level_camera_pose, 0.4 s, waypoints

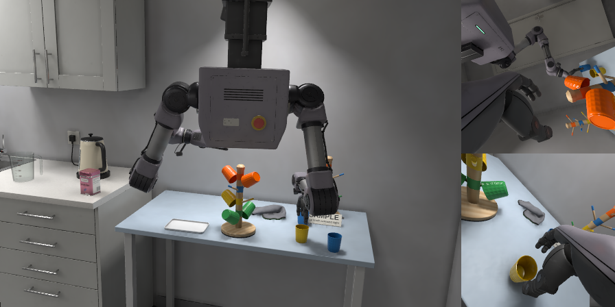R 333 650 1677, 0 100 0, -8 0 100, 73, tips 15 3 125, 25 91 126, 5 91 126, -11 40 66, -27 38 60. L -32 374 1785, 83 30 47, -54 20 82, 64, tips 15 -7 124, 24 -86 125, 5 -86 125, -11 -40 66, -27 -38 59. Base. Camera 1568, 1 22 98, 100 -3 0
R583662669500600500492500600073t500500500i500500500m500500500r500500500l500500500 L492593696583530547446520582064t500500500i500500500m500500500r500500500l500500500 B500500500

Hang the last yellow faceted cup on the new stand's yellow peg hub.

R583662669500600500492500600074t500501500m500499500 L491592693585526546450517585064m500499500r500500499
